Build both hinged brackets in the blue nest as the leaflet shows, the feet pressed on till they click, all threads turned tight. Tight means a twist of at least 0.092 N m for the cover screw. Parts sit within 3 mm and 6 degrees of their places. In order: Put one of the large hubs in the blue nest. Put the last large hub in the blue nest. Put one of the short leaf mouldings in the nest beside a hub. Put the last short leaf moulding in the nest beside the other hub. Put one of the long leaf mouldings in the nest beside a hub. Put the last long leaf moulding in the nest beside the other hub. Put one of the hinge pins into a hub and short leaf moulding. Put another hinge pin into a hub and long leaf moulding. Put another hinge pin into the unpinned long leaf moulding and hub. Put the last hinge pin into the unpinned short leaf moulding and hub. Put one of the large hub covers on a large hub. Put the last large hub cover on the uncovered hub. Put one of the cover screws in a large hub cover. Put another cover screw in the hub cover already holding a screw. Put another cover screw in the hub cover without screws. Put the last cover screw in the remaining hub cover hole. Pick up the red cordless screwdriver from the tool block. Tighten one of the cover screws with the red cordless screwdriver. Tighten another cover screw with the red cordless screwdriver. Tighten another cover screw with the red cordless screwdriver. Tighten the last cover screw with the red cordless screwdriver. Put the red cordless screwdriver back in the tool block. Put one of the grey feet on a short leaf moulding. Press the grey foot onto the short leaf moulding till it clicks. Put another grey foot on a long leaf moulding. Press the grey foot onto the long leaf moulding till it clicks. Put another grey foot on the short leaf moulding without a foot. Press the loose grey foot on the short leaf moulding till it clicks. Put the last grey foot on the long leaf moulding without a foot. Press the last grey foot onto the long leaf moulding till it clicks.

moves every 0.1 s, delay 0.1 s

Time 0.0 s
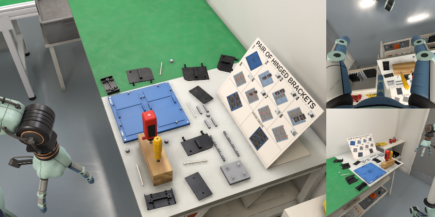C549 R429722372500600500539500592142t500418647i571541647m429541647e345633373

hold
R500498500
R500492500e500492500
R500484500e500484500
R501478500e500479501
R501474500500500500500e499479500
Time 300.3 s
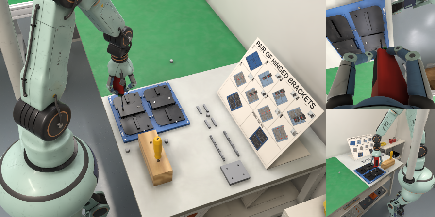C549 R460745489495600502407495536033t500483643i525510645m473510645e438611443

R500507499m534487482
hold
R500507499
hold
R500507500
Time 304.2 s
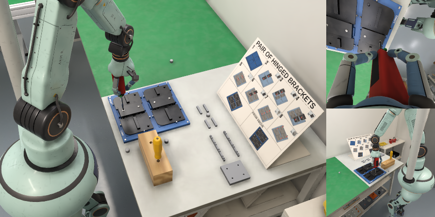C549 R460746490495600497401494485033t500483643i521515645m470504644e439613446

R501499502502493500500i472483483m536490482
R501499501
Ri473483483m537491482
hold
R500499501501502499500i473482483m537492482
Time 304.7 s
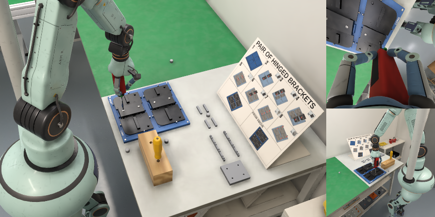C549 R460746490495600497403494476033t500483643i522513645m470506645e439613446

R500499500501509499500
R500499499501516500500
R500499498500512500500m537491481
R500498499
R500496500
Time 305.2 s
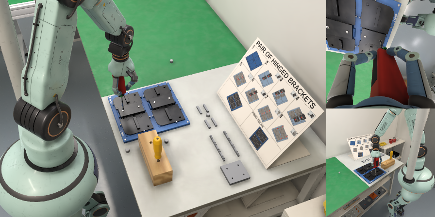C549 R460746490495600499400495492033t500482643i524511645m472508645e439612446

R500495500i471484482
hold
hold
hold
hold
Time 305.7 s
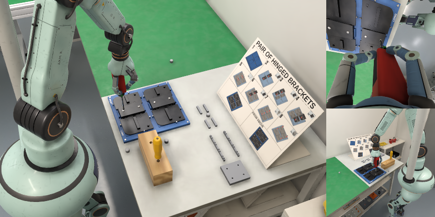C549 R460745490495600499400495492033t500482643i526508645m474510645e439612445

Ri468488482m534488481
hold
hold
R500491500
R500481499
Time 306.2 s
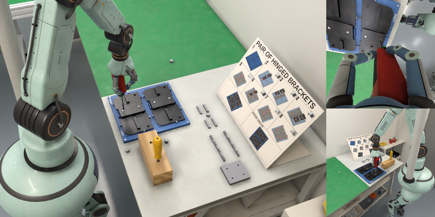C549 R460745490495600499400495492033t500482643i526508645m474511645e439612445

R502470496
R504465492500502500500
R508472487500510500500
R510483484499519500500m534487481
R509492486498529500500
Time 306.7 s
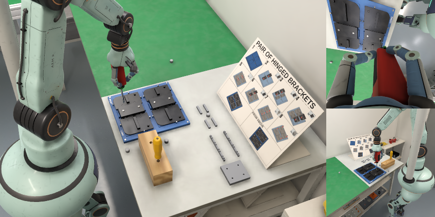C549 R462731487496600499400496498033t500482643i526508645m474511645e433607434

R506496491497536499500
R504498493497538499500i467489482m533486481
R504498493497539499500
R505498492497539499500
R505498491498539498500
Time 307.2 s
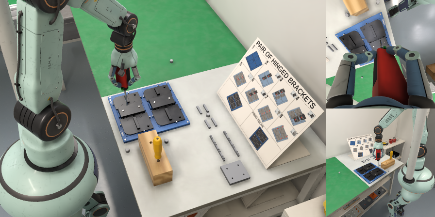C549 R466728481496600498424498565033t500482643i526509645m473510645e432606430

R506499491498540498500
R506499490498539498500
R507499489498539499500
R507499488498539499500
R508499487498540498500
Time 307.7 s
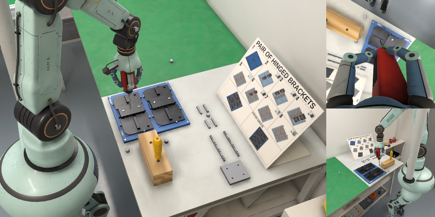C549 R469728476497600497480502598033t500482643i525509645m473509645e431606428

R508499486498539497500m535488481
R508499486498540498500
R508499487498539498500
R508499487498539497500
R508499487499539497500
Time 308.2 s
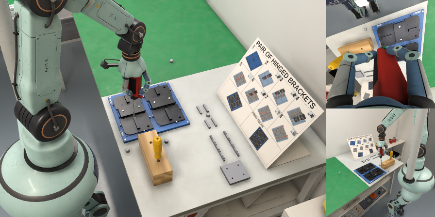C549 R474728468497600495558505581033t500482643i525509645m473509645e431605425

R508499487499540497500
R507499488498539497500
R507499488498539497500
R507499489499539497500
R507500489499539497500
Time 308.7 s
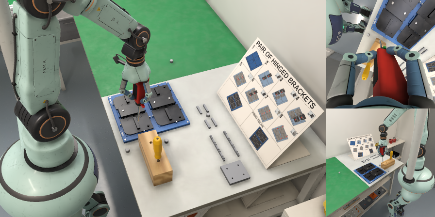C549 R478728461498600494598503521033t500482643i525509645m473509645e431605424

R506500489499539497500
R506499490499540497500
R506499490499540497500
R506499491499539497500
R505499491499539496500i468487482m535489481
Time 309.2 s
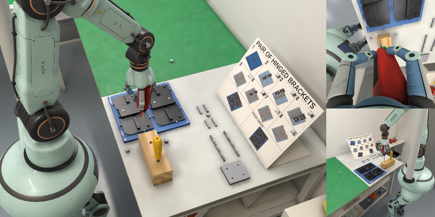C549 R481728456499600494590498456033t500482643i525509645m473509645e431605423

R505499491499539496500
R505499492499539496500
R505500493499539497500
R505500492499537497500
R508501486499527497500
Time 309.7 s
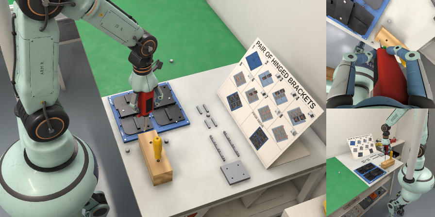C549 R484729451500600493530493405033t500482643i526509645m473510645e431605422

R511502481499516498500
R509505484500507499500
R505508492
R502506497
R500501499499500500500
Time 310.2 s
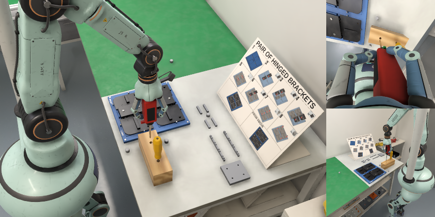C549 R488731444500600493508493401033t500482643i526509645m473510645e434605422

R500499500
hold
hold
hold
hold
R499504501499499500500
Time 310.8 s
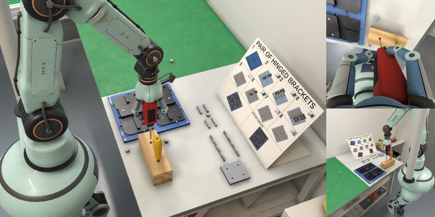C549 R488732444500600492508492401033t500482643i526509645m473510645e434606423

R499510501499497500500
R500516501499497499500
R500520500
R500525500
R500528500
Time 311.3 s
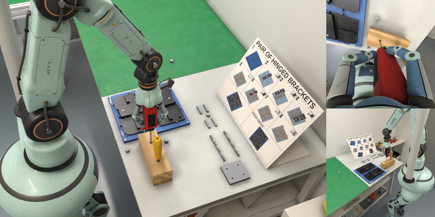C549 R488740444501600491511491401033t500482643i526509645m473510645e440607425

R499524500
R499517500
R500512500
R500509500
R500504500
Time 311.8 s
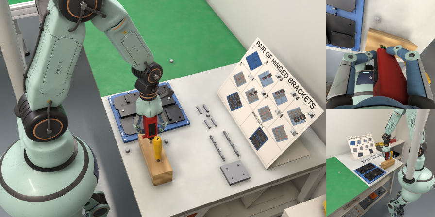C549 R488752444501600491511491401033t500482643i526509645m473510645e450612431

Rt500515492m536489481
R500499500
hold
R500500500t500511494i475490487m528491487
Rt500504498i491496497m510497497
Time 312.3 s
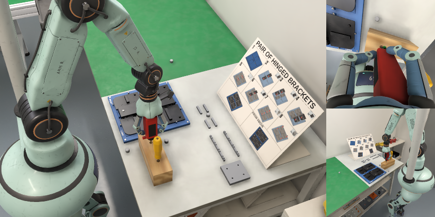C549 R488752444501600491511491401033t500482643i526509645m474510645e451612431

Rt500499500i501501500m499500500
Rt500497500i502502500m497501500
Rt500495500i503502500m496502500
Rt500481502i510509500m489509500
Ri509510501m491510501
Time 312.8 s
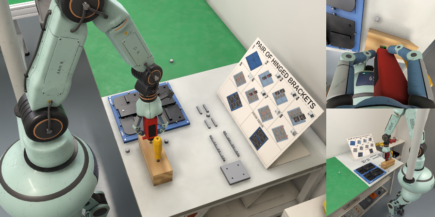C549 R488752444501600491511491401047t500474644i531512646m468513646e451612431

Rt500486502i505508500m496507500
Rt500494501i501504500
Rm502500500
hold
hold
R500494500t500499500
